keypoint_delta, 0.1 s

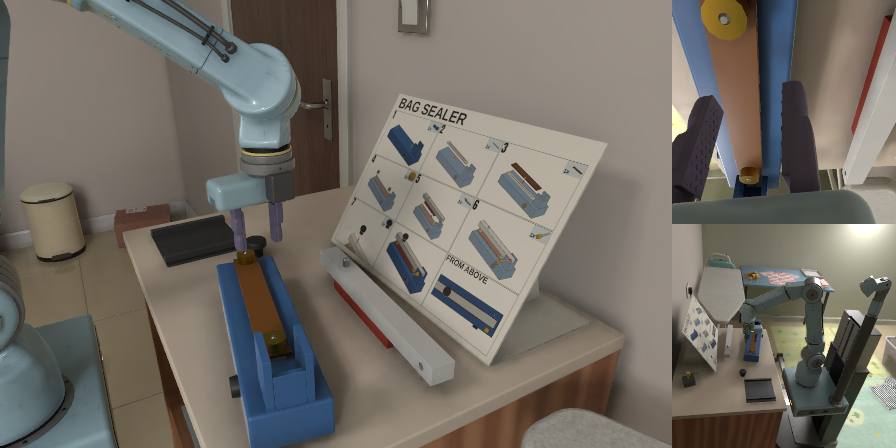R -93 287 627, -1 100 0, 84 1 55, 40. Base. Camera 398, -1 40 92, 100 2 0

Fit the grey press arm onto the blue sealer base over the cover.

R513502495518500481484500516
